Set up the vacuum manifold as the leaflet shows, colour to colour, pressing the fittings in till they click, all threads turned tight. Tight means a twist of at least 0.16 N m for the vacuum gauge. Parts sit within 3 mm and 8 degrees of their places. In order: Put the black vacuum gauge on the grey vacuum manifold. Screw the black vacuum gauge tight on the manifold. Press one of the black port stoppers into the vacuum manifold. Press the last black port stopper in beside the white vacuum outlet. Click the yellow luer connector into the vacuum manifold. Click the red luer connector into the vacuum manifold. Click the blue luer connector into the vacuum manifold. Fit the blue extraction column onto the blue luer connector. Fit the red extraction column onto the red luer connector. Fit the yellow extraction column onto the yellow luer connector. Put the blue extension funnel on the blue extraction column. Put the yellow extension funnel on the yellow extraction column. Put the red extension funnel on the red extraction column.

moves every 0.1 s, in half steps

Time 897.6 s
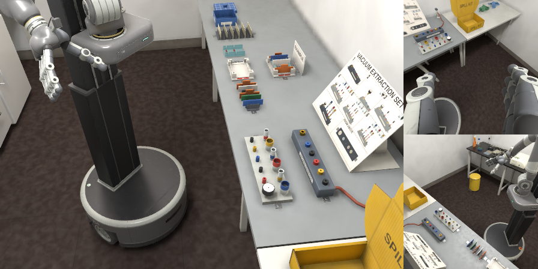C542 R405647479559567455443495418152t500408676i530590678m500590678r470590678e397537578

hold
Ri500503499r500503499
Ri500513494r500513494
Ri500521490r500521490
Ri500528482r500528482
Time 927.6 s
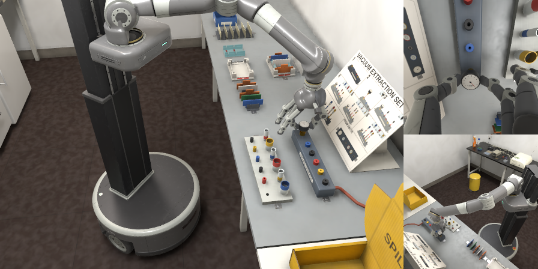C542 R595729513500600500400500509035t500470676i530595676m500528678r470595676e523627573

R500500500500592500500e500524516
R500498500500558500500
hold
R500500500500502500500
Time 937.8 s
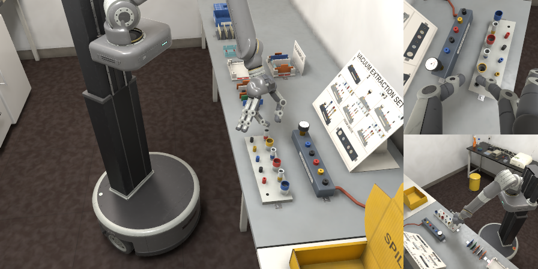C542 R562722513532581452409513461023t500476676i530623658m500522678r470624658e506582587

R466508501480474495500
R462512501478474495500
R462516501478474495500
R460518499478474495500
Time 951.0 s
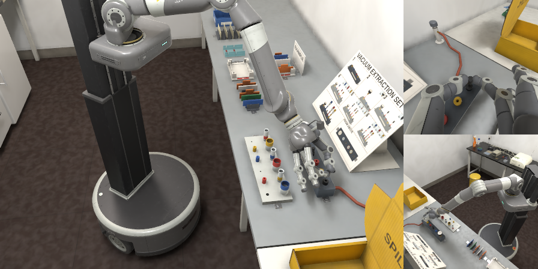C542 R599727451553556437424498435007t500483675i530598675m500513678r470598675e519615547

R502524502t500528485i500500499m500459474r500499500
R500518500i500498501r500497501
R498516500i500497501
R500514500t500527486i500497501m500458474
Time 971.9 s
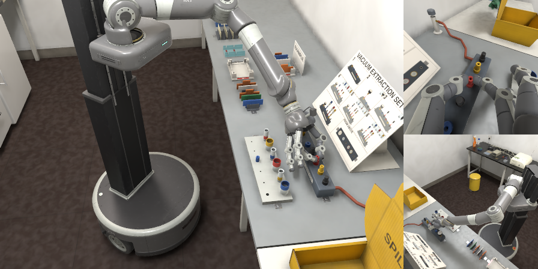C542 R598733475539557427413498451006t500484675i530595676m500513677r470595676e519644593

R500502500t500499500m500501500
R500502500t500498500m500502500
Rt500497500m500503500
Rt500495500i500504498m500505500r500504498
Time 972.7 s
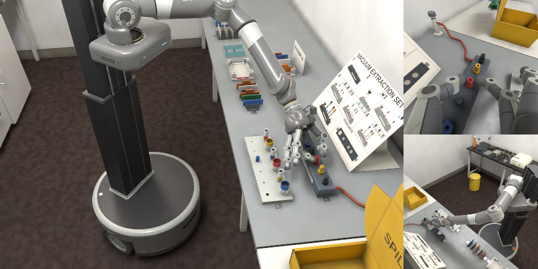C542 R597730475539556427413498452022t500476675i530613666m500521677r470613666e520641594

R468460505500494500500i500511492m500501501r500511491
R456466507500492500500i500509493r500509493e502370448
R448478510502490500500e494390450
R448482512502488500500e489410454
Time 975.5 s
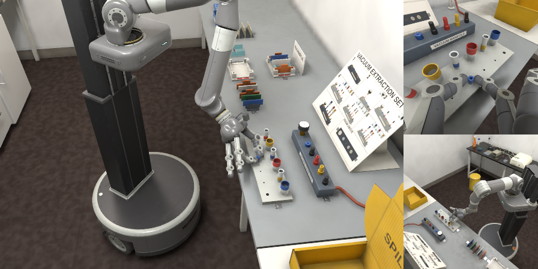C542 R546743486562558448437498423011t500482676i530622660m500516679r470624657e520611556

R500498500t500507497i500501499m500488495r500498501
R500490500t500513494i500497502m500477489r500495504
R500478500t500519491i500493505m500471485r500493506
R504462502500502502500i500492506m500473486r500492506
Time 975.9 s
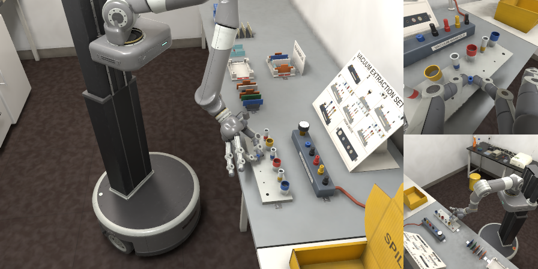C542 R546741486562558448437498423007t500483676i530616664m500513677r470620660e520609557

R510446502500504502500t500520491i500494504m500474487r500492506
R530432507500508500500i500498502r500492506e481434539
R552428512500514500500r500492505
R573440518500522500500i500502499r500492505
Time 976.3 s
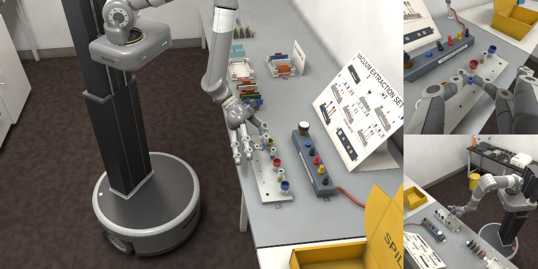C542 R553727488559559444432498427007t500483675i530608670m500513677r470611668e515595564

R585456521500526500500r500492505
R593472523500528500500r500492505
R593482523498528500500r500492505e502546620
R571492522498520500500e503554606
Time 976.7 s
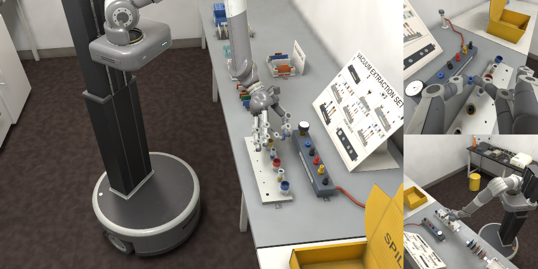C542 R571720492546559433419498442007t500483675i530607671m500513677r470601673e514596585

R545498517500512500500e502548574
R530500507500508500500
R526502503498508500500
R528502507498508500500
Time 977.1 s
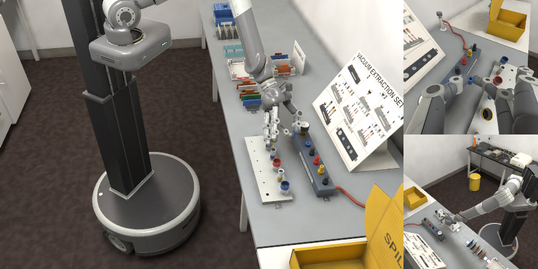C542 R579719494541559430414498448007t500483675i530607671m500513677r470598675e514607599

R526504507500508500500
R528502505500508500500
R530504505500508500500e477644585
R534504513498506498500e472636559
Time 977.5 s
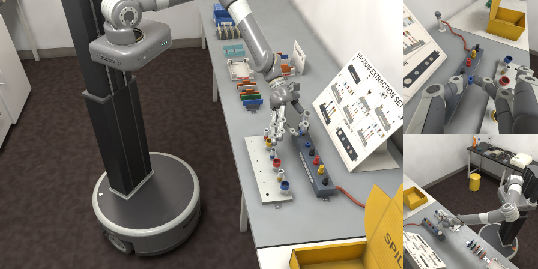C542 R586720495536559428411498454007t500483675i530607671m500513677r470598675e511630615

R530506511498508498500e479608529
R528508507498508500500
R528510505498508500500
R526510507500506500500
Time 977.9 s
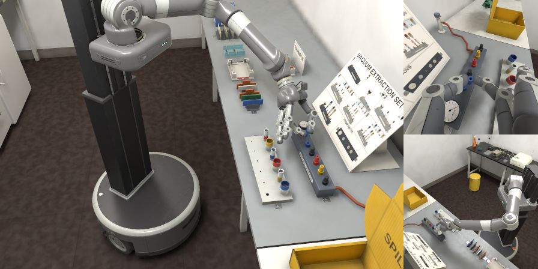C542 R592722497532558425409498459007t500483675i530607671m500513677r470598675e507651619

R518514505500506500500
R510514500
R506510500
hold
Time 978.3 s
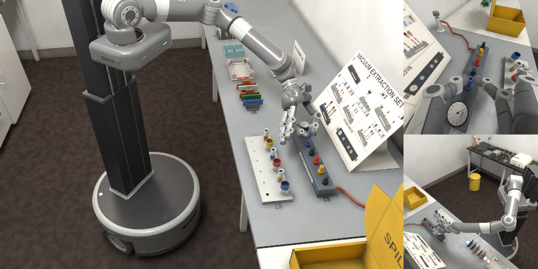C542 R595725498530558424408498462007t500483675i530607671m500513677r470598675e507657617

R500500500
hold
hold
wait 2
Rt500527486m500464479r500500499e506484498
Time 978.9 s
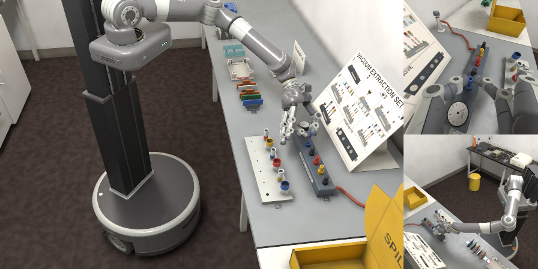C542 R595725498530558424408498462007t500483675i530607671m500513677r470598675e507657617

Rt500532482m500456472e512470494
Rt500533481m500455471r500499500e512466494
Rr500497501e510468494
R498500498502502500500e510470492
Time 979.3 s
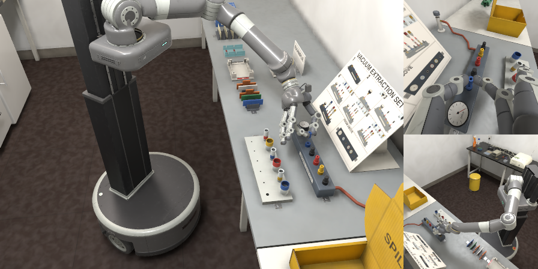C542 R595725498530558424408498462005t500485675i530607671m500513677r470597675e509650616

R500504498e508482490
R502514500e504502492
R502522502e500512496
R500522502
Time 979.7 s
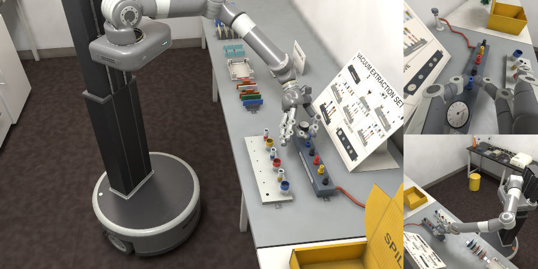C542 R596728498529559425407498462005t500485675i530607671m500513677r470595676e510649615

R500516500
R500514498
R500514498
R500516500
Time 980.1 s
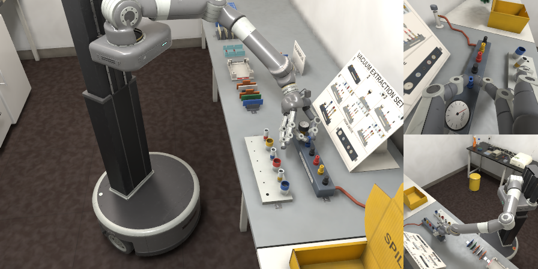C542 R596730498529559425407498462005t500485675i530607671m500513677r470595676e510652614

R498520500
R498524500
R498530500
R498534500t500531483i500501499m500453469
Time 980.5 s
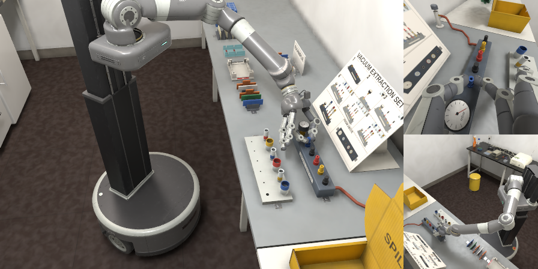C542 R596732498530558424407498462005t500485674i530607671m500514677r470595676e510654614

R498536500502500502500
hold
R496530500
hold
hold
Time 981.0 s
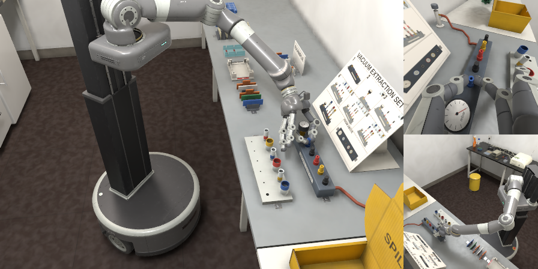C542 R596733498530557424408498462005t500485674i530603673m500514677r470595676e509656614

R498516500
R498504500
R498498500
R498494500
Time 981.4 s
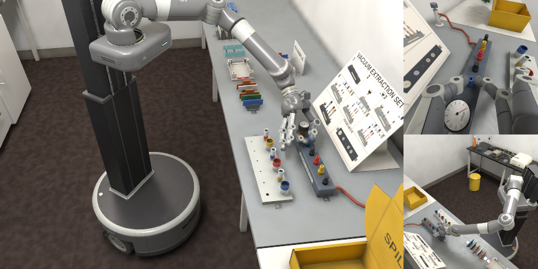C542 R596733498530558424408498462005t500485675i530603673m500513677r470595676e510654614

hold
hold
R498498500t500524488i500503498m500463479
R500500500t500509497i500501499m500486495
R500502500t500499500i500501500m500501500
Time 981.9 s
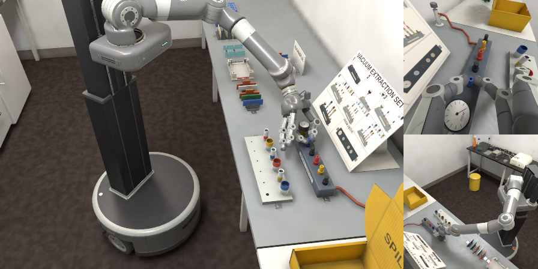C542 R596733498529559425408498462006t500484675i530603674m500514677r470595676e510653614

Rt500498500m500502500
Rt500497499m500502499
R500500498t500496499m500503499
R498490500t500494500i500511493m500506500r500514493
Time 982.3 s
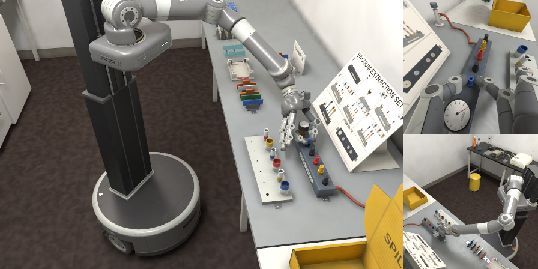C542 R596733498529559425407498462012t500481675i530603673m500517677r470595676e510653613

R496478500t500494501i500513491r500517491
R484466496500498500500t500497501i500515489r500517490
R466462489500496500500t500495501i500510492m500504501r500516489
R445466482500492500500i500509493r500514490
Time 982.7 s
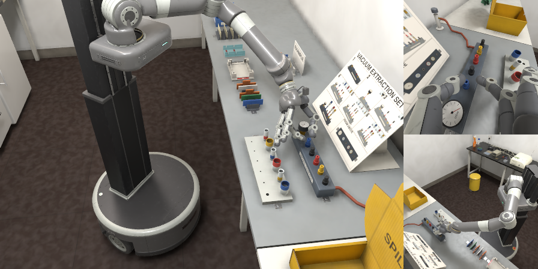C542 R592726497531559425408498461023t500476676i530616664m500522678r470613666e510644615

R431474478500490500500i500508493r500511492
R421484476500492500500i500505496
R415492473500490500500i500504496m500501500r500502498e514384446
R415500475500488500500i500502498r500501499e514398430
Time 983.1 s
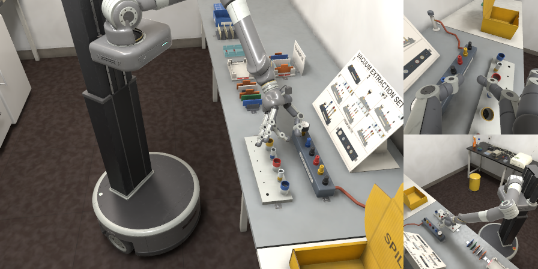C542 R575722492537558427411498454028t500473676i530623658m500524678r470623659e513619609

R421516478500490500500r500502498e514428424
R433526480500492500500i500504496r500503497e514464434
R460528487500494500500i500504496e511492462
R484524496e509510482
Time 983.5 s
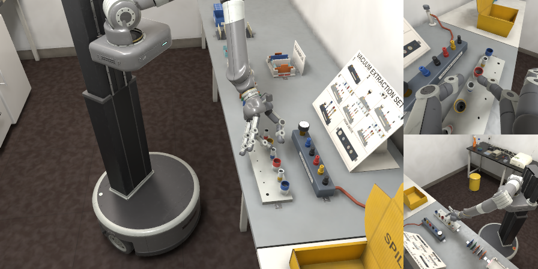C542 R561726488542558430415498447029t500473676i530622659m500525678r470622659e516609596

Ri500504496r500504496e504510494
R500504500r500504496
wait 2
Rr500503497
hold
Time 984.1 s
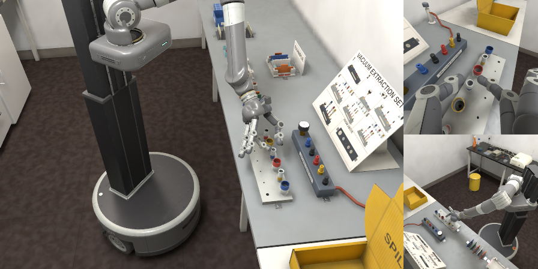C542 R561728488542558430415498448029t500473676i530622659m500525678r470622660e516610595

hold
R500512500r500505496
R500526500
R498530500r500503497
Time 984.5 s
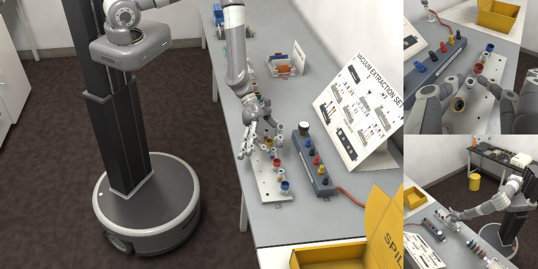C542 R561731488542558430415498447029t500473676i530622659m500525678r470624657e517613595

R498526500t500504500i500503497m500495500
R500520500t500505500
R500512500t500505500m500495500
Rt500505500m500494500
